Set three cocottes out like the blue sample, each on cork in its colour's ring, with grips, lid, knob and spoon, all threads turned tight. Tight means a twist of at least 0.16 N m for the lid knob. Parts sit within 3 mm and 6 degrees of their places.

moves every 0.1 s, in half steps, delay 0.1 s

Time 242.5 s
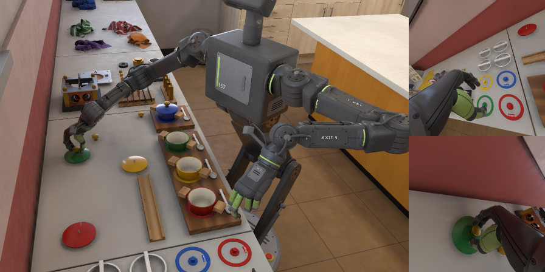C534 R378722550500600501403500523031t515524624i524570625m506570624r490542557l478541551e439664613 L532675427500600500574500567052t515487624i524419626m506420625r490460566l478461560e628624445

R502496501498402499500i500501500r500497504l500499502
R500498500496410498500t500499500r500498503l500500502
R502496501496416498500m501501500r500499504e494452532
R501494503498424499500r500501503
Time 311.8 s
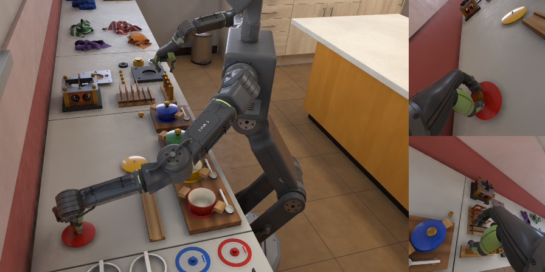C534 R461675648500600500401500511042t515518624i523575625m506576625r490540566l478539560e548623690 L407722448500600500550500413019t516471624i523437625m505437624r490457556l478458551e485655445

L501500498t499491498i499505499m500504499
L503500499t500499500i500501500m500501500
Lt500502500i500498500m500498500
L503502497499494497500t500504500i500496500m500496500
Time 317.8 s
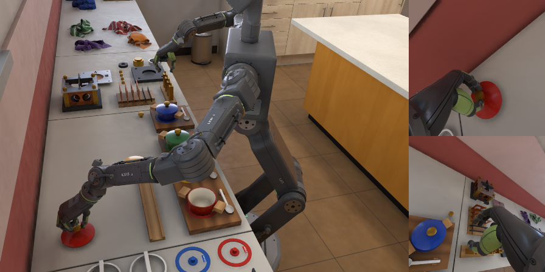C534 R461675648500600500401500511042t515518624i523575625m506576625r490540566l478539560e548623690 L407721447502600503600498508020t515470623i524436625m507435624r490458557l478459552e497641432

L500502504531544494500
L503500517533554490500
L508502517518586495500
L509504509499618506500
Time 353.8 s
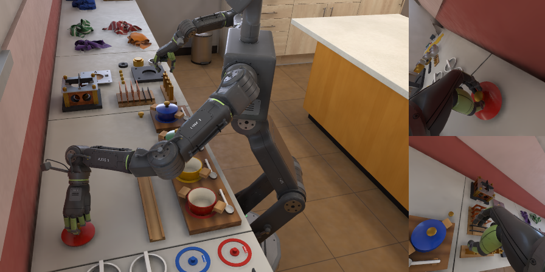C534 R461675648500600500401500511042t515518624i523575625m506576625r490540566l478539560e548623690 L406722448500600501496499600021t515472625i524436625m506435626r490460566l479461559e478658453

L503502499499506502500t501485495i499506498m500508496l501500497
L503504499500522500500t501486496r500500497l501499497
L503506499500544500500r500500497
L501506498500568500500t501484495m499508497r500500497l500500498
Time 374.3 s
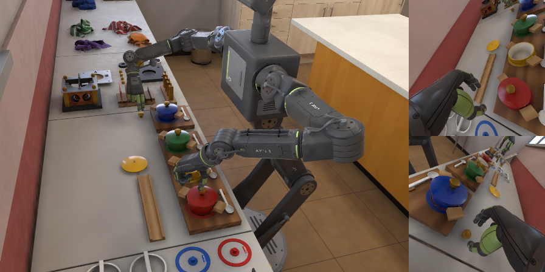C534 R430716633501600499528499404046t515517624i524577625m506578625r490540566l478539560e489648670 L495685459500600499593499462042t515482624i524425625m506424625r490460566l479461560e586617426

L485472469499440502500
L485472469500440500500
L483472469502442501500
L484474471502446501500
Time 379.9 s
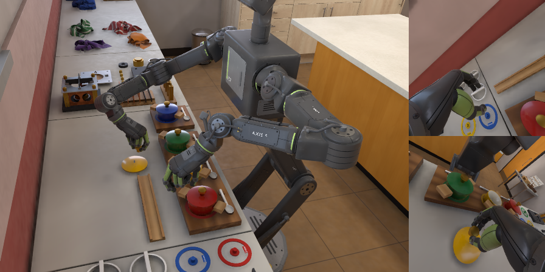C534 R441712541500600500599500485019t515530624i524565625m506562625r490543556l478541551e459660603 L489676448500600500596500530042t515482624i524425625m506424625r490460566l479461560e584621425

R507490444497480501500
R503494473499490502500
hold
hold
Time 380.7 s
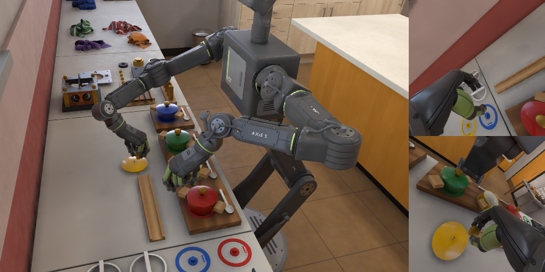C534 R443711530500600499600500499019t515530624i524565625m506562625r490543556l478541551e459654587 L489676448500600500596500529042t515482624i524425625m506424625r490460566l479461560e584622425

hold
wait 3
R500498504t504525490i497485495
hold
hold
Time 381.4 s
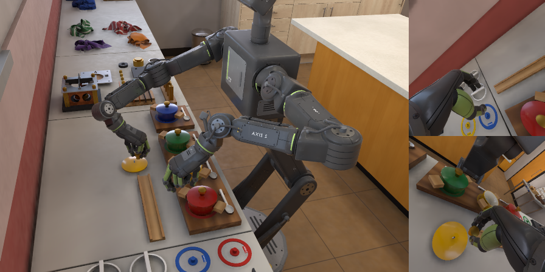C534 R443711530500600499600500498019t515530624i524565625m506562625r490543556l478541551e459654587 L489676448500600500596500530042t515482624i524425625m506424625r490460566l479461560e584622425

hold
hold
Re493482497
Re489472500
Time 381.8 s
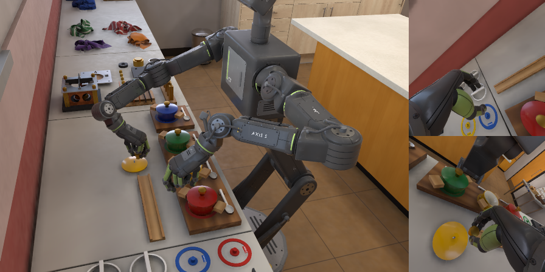C534 R443711530500600499600500499019t516530624i524565625m506562625r490543556l478541551e458653588 L489676448500600500596500530042t515482624i524425625m506424625r490460566l479461560e584622425

Re488472497
R501498503500500500500e493476497
Re495484496
R501496503t502525491m500490495
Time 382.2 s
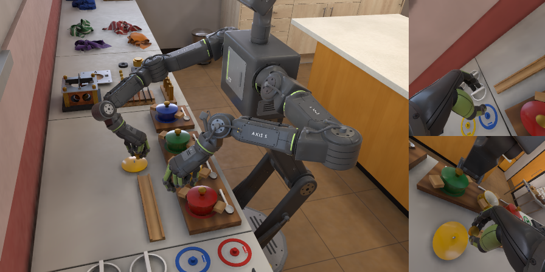C534 R443711530500600500600500499019t516530624i524565625m506562625r490543556l478541551e457649588 L489676448500600500596500530042t515482624i524425625m506424625r490460566l479461560e584622425

hold
hold
hold
R491508516
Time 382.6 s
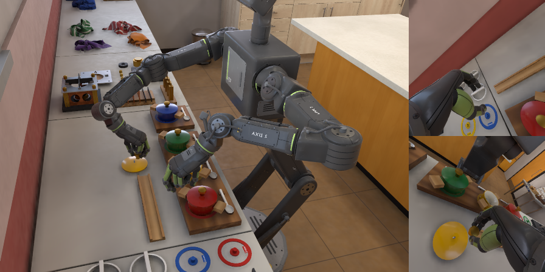C534 R443711530500600499600500499019t515530624i524565625m506562625r490543556l478541551e456648588 L489676448500600500596500530042t515482624i524425625m506424625r490460566l479461560e584622425

R481520529503500499500
R478530536
R480534530
R487532520
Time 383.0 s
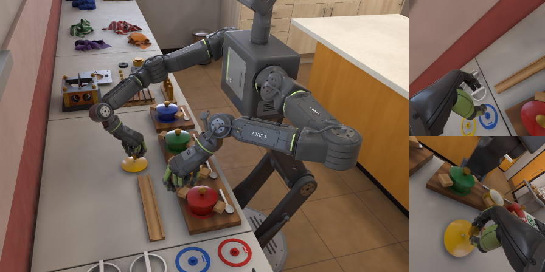C534 R438718536500600501600500498019t515530624i524565625m506562625r490543556l478541551e457650588 L489676448500600500596500530042t515482624i524425625m506424625r490460566l479461560e584622425

R497526507
R503514503
hold
hold
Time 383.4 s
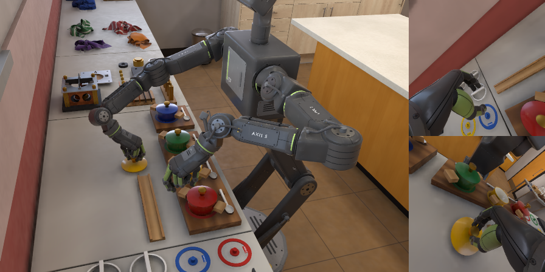C534 R437721537500600501600500499019t515529624i524565625m506562625r490543556l478541551e458652586 L489676448500600500596500530042t515482624i524425625m506424625r490460566l479461560e584622425

hold
R501500503500508500500t502523492i498486495m500491496
R501502503500524500500
R503502503500546500500t502522493i498487496m500491497
R503504503500572500500t502521493
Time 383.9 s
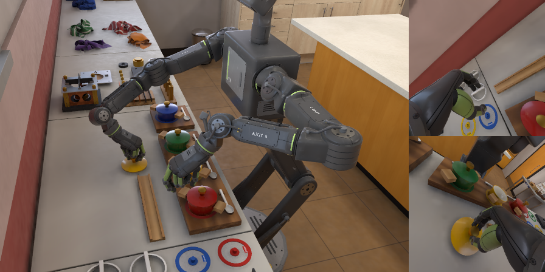C534 R437721537500600501599500486019t515529624i524564625m506562625r490543556l478541551e457653592 L489676448500600500596500530042t515482624i524425625m506424625r490460566l479461560e584622425

R503504503500588500500i498488496m499492497
R503504503500592500500
R504504502500592500500t503521494
R504504502500594500500
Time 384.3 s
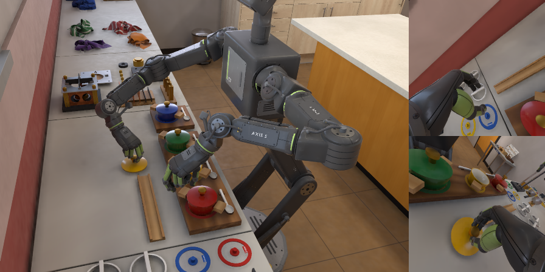C534 R437721537501600501577500436019t514529624i524564625m506562625r490543556l478541551e457656608 L489676448500600500596500529042t515482624i524425625m506424625r490460566l479461560e584622425

R504504502500594500500
R504504502500594500500
R505504502499594502500
R505504502497592501500t505521493i498490497
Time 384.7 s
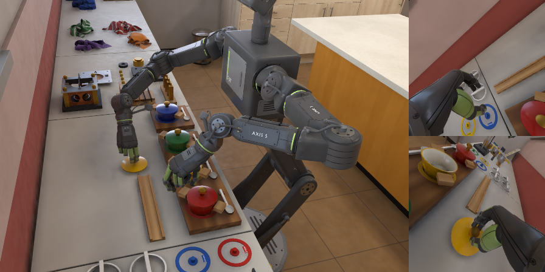C534 R437721537501600501509501400019t513528624i524563625m506562625r490543556l478541551e461657629 L489676448500600500596500530042t515482624i524425625m506424625r490460566l479461560e584622425

R506504501498592499500
R507504499498592499500
R505504498499594502500
R505502498499594502500
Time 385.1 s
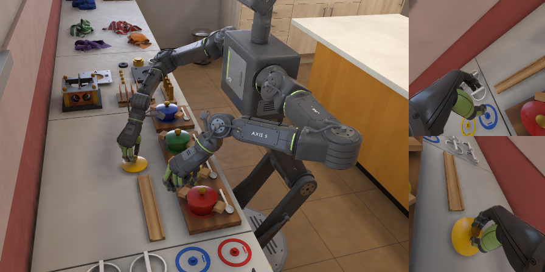C534 R437721538501600499444500417019t513529624i524563625m506562625r490543556l478541551e466664632 L489676448500600500596500530042t515482624i524425625m506424625r490460566l479461560e584622425

R503502499500594500500
R503504499500594500500t506521494
R503502499501596503500
R503502499501594503500
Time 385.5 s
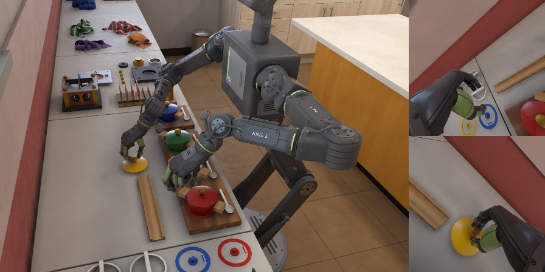C534 R437721537500600499407500464019t513528624i524563625m506562625r490543556l478541551e470673624 L489676448500600500596500530042t515482624i524425625m506424625r490460566l479461560e583622425

R500502500502586501500
R502502501502552501500
hold
R501502503500504500500
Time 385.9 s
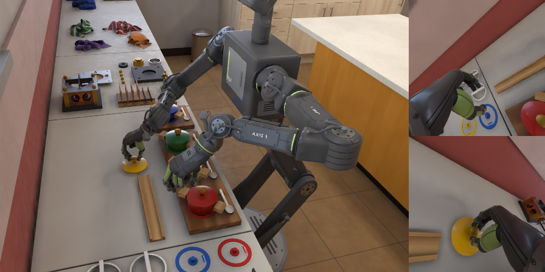C534 R437721537499600499402499520019t514529624i524564625m506562625r490543556l478541551e474681609 L489676448500600500596500530042t515482624i524425625m506424625r490460566l479461560e583622425

hold
R501498503500500500500t504515496i498492498m500495498
Rt501504499i499498499m500499499
R499500502501500498500t499499500i500501500m500501500
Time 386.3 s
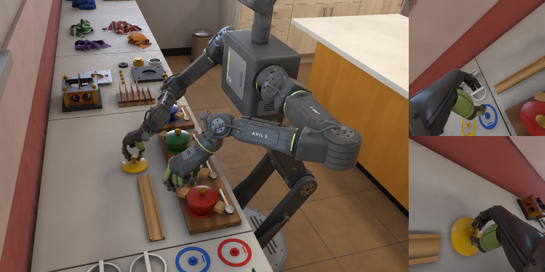C534 R437721537499600499402499521020t515528624i524564625m506562625r490543556l478541551e474681608 L489676448500600500596500530042t515482624i524425625m506424625r490460566l479461560e583622425

Rt499497500i500503500m500503500
R501500503501492498500t500495500i500505500m500507500r500500501
R502500501500456500500t501494500i500507500m500509500r500497503l501498503
R501498503498422499500t501497500i500504500m500506500r500498506l501498505
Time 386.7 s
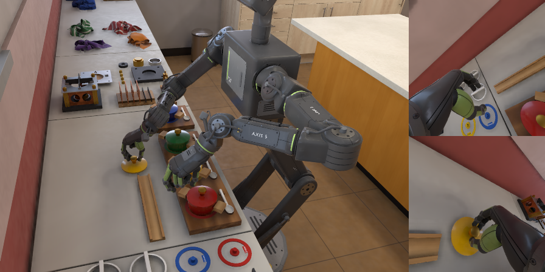C534 R437722537501600500402501518027t514525624i524568625m506566625r490543556l478541551e474681609 L489676448500600500596500530042t515482624i524425625m506424625r490460566l479461560e583622425

R500496504498406499500i500501500r500499504e481460583
R501496503498404499500m501500500r500500502
R502498501498402499500r500501504l500500502
R502498501498404499500e477446551
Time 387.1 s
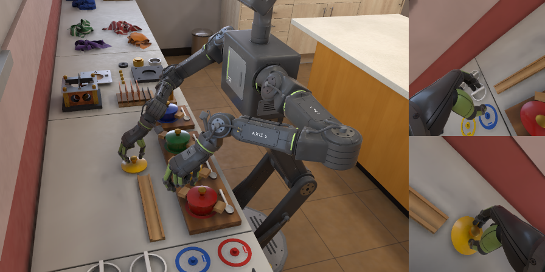C534 R437722537501600501410501456035t515522624i524571625m506572625r490540561l479539556e470673624 L489676448500600500596500529042t515482624i524425625m506424625r490460566l479461560e583622425

R501496503498410499500l500500502
R501494503496418498500r500500502l501500502e468438519
R501496503496424498500
R498496504497428501500r500499501
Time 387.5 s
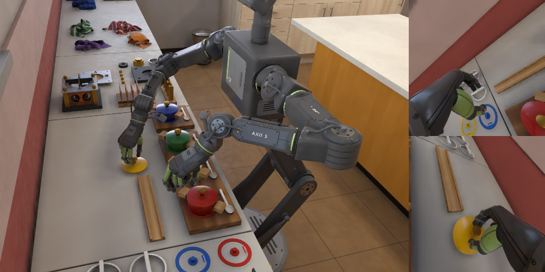C534 R438722537501600501458502409035t515522624i524571625m507571625r490541565l478539558e464661632 L489676448500600500596500530042t515482624i524425625m506424625r490460566l479461560e584622425

R499494502498428499500
R499494502498424499500
R500496500498420499500
R502496501498416499500
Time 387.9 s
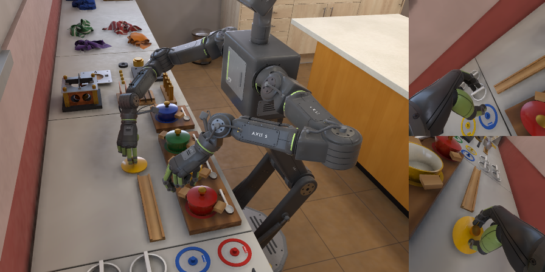C534 R437721537500600501511501401035t515522624i524571625m507571625r490540566l479539559e460656628 L489676448500600500596500530042t515482624i524425625m506424625r490460566l479461560e584622425

R502496501498410499500
R502496501498404499500
R502496501498402499500
R501498503499404502500e493480392
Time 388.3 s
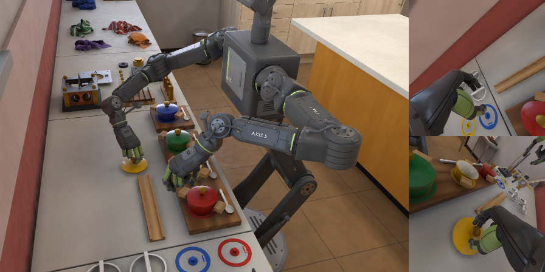C534 R437721537500600500577500436035t515522624i524571625m507571625r490540566l479539559e457657606 L489676448500600500596500530042t515482624i524425625m506424625r490460566l479461560e584622425

R501498503499404502500
R499496502500424500500e506472408
R501498503502452501500
R499498506501476503500
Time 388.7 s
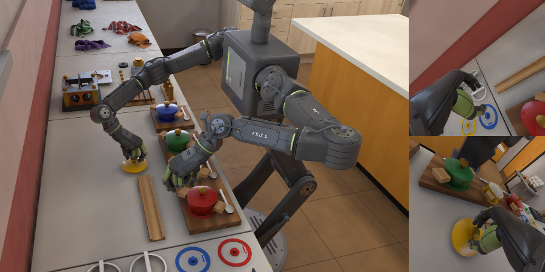C534 R437721537501600500600499492035t515522624i524571625m507571625r490540566l479539559e457652588 L489676448500600500596500530042t515482624i524425625m506424625r490460566l479461560e584622425

hold
hold
hold
Rt500501500m500499500
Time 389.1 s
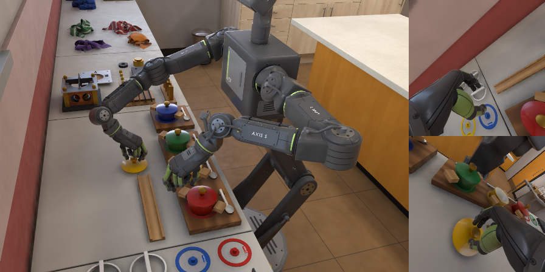C534 R437721537500600500600500498035t515522624i524571625m507571625r490540566l479539559e458652588 L489676448500600500596500529042t515482624i524425625m506424625r490460566l479461560e584622425

R502498501t500512500i500489500m500488500
hold
Rt500503500i499499500m500499500
Rt501507497i499501499m499498497r500500498l500500499
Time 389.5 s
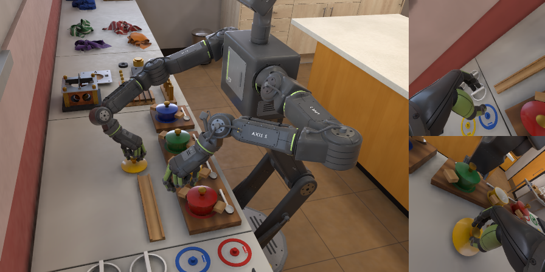C534 R437721537500600500600500498022t515528625i524563626m507565626r490540566l479539559e458652588 L489676448500600500596500530042t515482624i524425625m506424625r490460566l479461560e584622425

R501502503t502515495i499497498m499494496r500500497l500500497
R501502503t502518494i499493498m499491496r500500497
R501502503t501513496i499495498m500493497r500500497l501501497
R504504502t501514495i499495498m500492497r500500497
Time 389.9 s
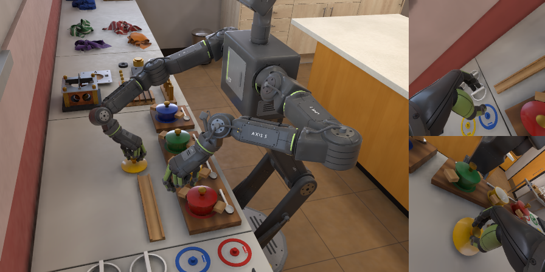C534 R437721537500600500600500498020t515530624i523564625m506566625r490540563l479539556e458652587 L489676448500600500596500530042t515482624i524425625m506424625r490460566l479461560e584622425

Rt501512497i499496499m500493498r500500497l501501498
Rt501514496i499495499m500492498r500500497l500500498
Rt501515496l500500498
R501504503t501517495i499493498m500490497r500501497l500500498
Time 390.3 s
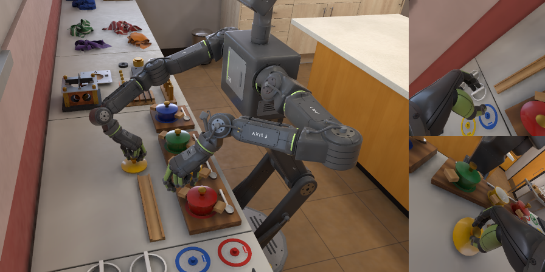C534 R437722537500600500600500498020t515530623i523564624m506566625r490540559l479540553e458652587 L489676448500600500596500530042t515482624i524425625m506424625r490460566l479461560e584622425

Rl500501498
hold
hold
Rr500501499l500501499
R503504503500510500500
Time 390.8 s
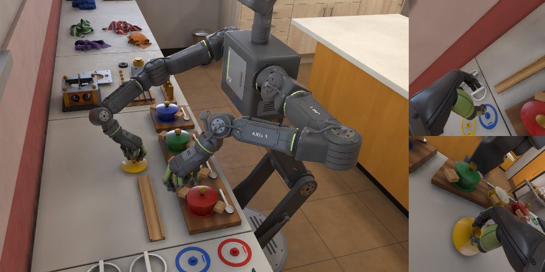C534 R437722537500600500600500498020t515530623i523564624m506566625r490541557l478541551e458652587 L489676448500600500596500530042t515482624i524425625m506424625r490460566l479461560e583622425

R503504503500524500500
R503504503500548500500r499501499
R502504501500574500500
R501504503500580500500
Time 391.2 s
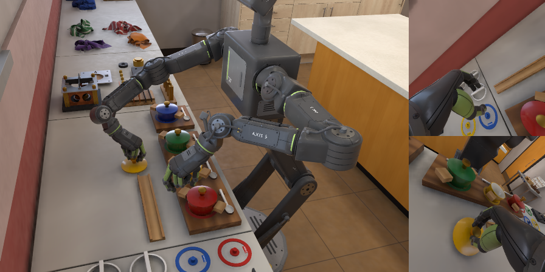C534 R437722537500600500596500472020t515530623i523564624m507566625r490542556l478542550e457654598 L489676448500600500596500530042t515482624i524425625m506424625r490460566l479461560e583622425

R501504503500562500500
R501504503500542500500
R501504503500532500500
R501504503500532500500
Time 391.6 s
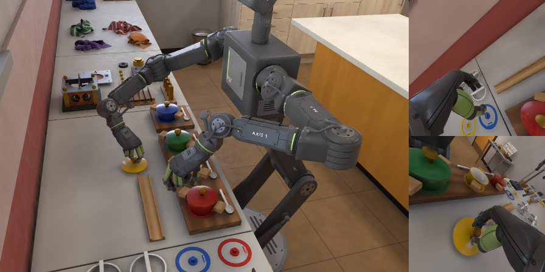C534 R437721537500600500579500438020t515530623i523564624m507566625r489543556l478542550e457656608 L489676448500600500596500530042t515482624i524425625m506424625r490460566l479461560e584622425

R501504503500532500500
R501504503499532502500
R498506504501546503500
R498506504502570501500
